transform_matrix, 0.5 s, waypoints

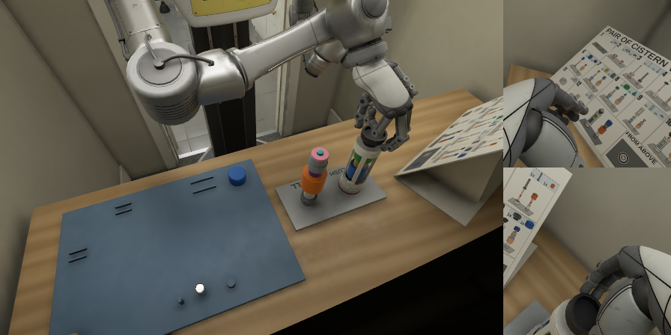R 553 167 206, 0 0 -100, 97 22 0, 56, tips 13 16 134, 26 87 135, 7 89 136, -11 45 65. L 399 362 133, 89 -6 -46, -7 -100 0, 104, tips 9 10 133, 25 -112 135, 6 -113 135, -11 -113 131. Base. Camera 845 -191 600, -59 17 -79, 33 94 -3
right matrix: -0.224 0.975 0.003 0.553 0.975 0.224 -0.002 0.167 -0.002 0.002 -1.000 0.206; gripper: 0.056; thumb: 0.013 0.016 0.134; index: 0.026 0.087 0.135; middle: 0.007 0.089 0.136; ring: -0.011 0.045 0.065
left matrix: 0.457 -0.070 0.887 0.399 -0.034 -0.998 -0.061 0.362 0.889 -0.002 -0.458 0.133; gripper: 0.104; thumb: 0.009 0.010 0.133; index: 0.025 -0.112 0.135; middle: 0.006 -0.113 0.135; ring: -0.011 -0.113 0.131
base: 0.000 0.000 0.000

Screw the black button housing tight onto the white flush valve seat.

right matrix: -0.661 0.751 -0.001 0.556 0.751 0.660 -0.006 0.167 -0.004 -0.005 -1.000 0.207; gripper: 0.055; index: 0.025 0.086 0.135; middle: 0.007 0.085 0.135; ring: -0.010 0.044 0.070
left matrix: 0.457 -0.070 0.887 0.399 -0.033 -0.998 -0.062 0.362 0.889 -0.001 -0.458 0.133; middle: 0.007 -0.113 0.135
